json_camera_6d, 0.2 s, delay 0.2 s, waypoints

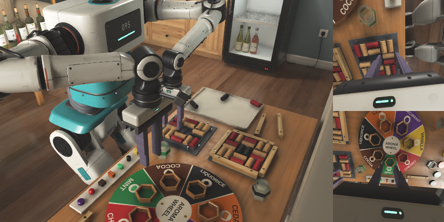R -41 116 737, 1 84 55, -59 44 -67, 40. L 22 47 1074, 1 84 54, -85 -28 44, 52. Base. Camera 668, -1 -84 -55
{"right": {"position": [-0.041, 0.116, 0.737], "rotation": [0.806, 0.317, -0.499, -0.591, 0.444, -0.673], "gripper": 0.040}, "left": {"position": [0.022, 0.047, 1.074], "rotation": [-0.521, 0.468, -0.713, -0.853, -0.279, 0.441], "gripper": 0.052}, "base": [0.000, 0.000, 0.000]}

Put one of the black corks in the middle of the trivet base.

{"right": {"position": [-0.040, 0.116, 0.737], "rotation": [0.806, 0.317, -0.499, -0.591, 0.444, -0.673], "gripper": 0.040}, "left": {"position": [0.027, 0.029, 1.073], "rotation": [-0.521, 0.475, -0.709, -0.854, -0.279, 0.440], "gripper": 0.052}, "base": [0.000, 0.000, 0.000]}
